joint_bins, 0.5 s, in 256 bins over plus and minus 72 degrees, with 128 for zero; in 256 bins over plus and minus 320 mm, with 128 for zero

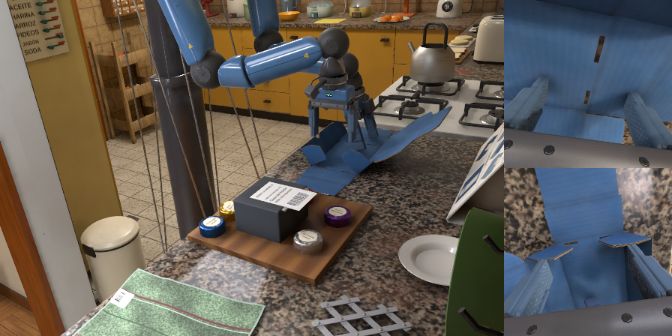R joints -18 10 96 0 -107 -72, 473 -87 109, 0 0 -100, -100 -1 0, 92. L joints -17 1 90 -5 -73 18, 491 113 18, 31 0 -95, 0 100 0, 92. Torso joints 841. Base. Camera 921 -1085 542, -52 74 -43, 83 55 -8

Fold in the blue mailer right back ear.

128 129 119 128 136 128 249 128 128 128 128 128 128 250 128 128 128 128
